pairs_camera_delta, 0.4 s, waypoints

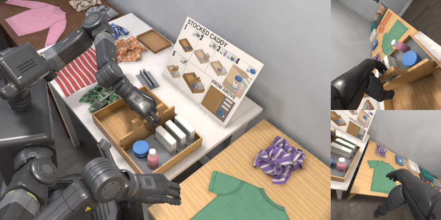R -34 232 762, -1 65 76, 94 -24 22, 96, tips 15 -12 123, 21 106 124, 4 106 125, -13 107 122, -28 104 102. L -66 29 1064, 25 44 86, -76 -47 46, 55, tips 15 -12 124, 24 -82 125, 6 -81 125, -10 -41 67, -22 -39 59. Base. Camera 1805, 1 -65 -76

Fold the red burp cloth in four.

R: position x=+0 y=+0 z=+0 | L: position x=+0 y=-52 z=-59 grip=+1 thumb thumb_x=+0 thumb_y=+1 thumb_z=+0 index index_x=+0 index_y=+0 index_z=+0 middle middle_x=+0 middle_y=+0 middle_z=+0 ring ring_x=+0 ring_y=+0 ring_z=+1 little little_x=+0 little_y=+0 little_z=+0 | base forward=+0 left=+0 turn_left=+0.0
